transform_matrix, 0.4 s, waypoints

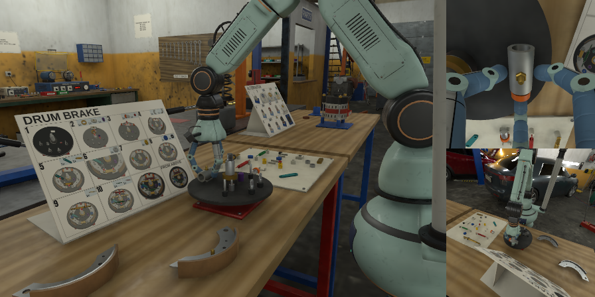R 459 75 71, 0 0 -100, 85 -52 0, 41, tips 0 -26 146, 23 13 146, -28 16 148. Base. Camera -9 787 355, 49 -83 -25, -86 -51 -1
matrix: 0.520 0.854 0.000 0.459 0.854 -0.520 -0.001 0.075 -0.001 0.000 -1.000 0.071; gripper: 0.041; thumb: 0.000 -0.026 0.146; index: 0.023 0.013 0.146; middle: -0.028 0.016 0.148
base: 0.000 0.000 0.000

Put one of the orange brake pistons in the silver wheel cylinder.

matrix: 0.520 0.854 -0.001 0.459 0.854 -0.520 0.000 0.080 0.000 -0.001 -1.000 0.070; gripper: 0.026; middle: -0.018 0.010 0.145
